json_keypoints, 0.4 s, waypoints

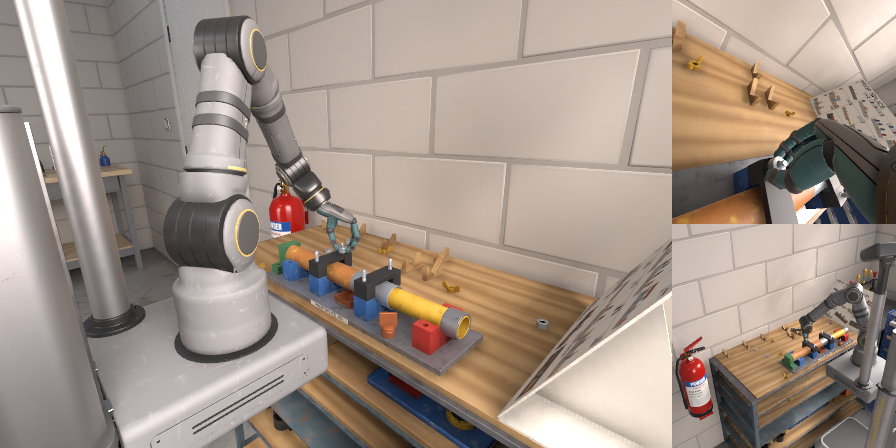R 412 121 118, -1 -1 -100, 64 -77 0, 14, tips 13 24 104, 18 51 105, 3 51 105. Base. Camera -129 -468 411, 63 72 -28, 74 -67 -4
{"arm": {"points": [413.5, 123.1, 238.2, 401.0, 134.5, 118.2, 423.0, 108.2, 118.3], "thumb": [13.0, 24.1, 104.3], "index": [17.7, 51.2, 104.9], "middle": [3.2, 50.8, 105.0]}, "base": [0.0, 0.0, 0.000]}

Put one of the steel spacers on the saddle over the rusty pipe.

{"arm": {"points": [413.5, 122.9, 237.4, 398.4, 137.3, 117.3, 425.6, 104.7, 117.5], "thumb": [13.1, 19.3, 104.3], "index": [17.7, 55.5, 104.9], "middle": [3.3, 55.1, 105.1]}, "base": [0.0, -0.2, 0.000]}
